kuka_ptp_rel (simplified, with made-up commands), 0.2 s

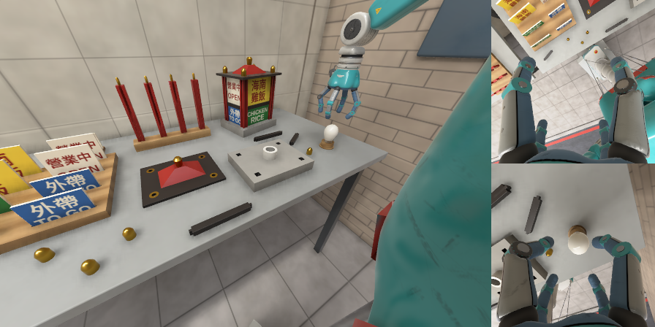R joints 77 105 -111 87 -67 56 -13, 317 -659 131, 0 1 -100, -100 1 0, 75, tips 0 -44 123, 44 0 123, 0 44 123, -44 0 123. L joints 120 48 -64 82 -59 115 -19, 399 128 539, 1 0 -100, 0 -100 0, 126, tips 0 73 123, 73 0 123, 0 -73 123, -73 0 123. Torso joints 416. Base. Head -45 35. Camera 139 -62 305, 58 -58 -57, -71 -71 0

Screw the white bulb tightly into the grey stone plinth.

R: PTP_REL {A1 -2.23, A2 -1.11, A3 -0.84, A4 -2.35, A5 2.31, A6 -2.24, A7 -2.99}
R: GRIP(75.1)
L: PTP_REL {A1 -0.03, A2 0.08, A3 0.02, A4 0.07, A5 0.01, A6 -0.01, A7 -0.01}
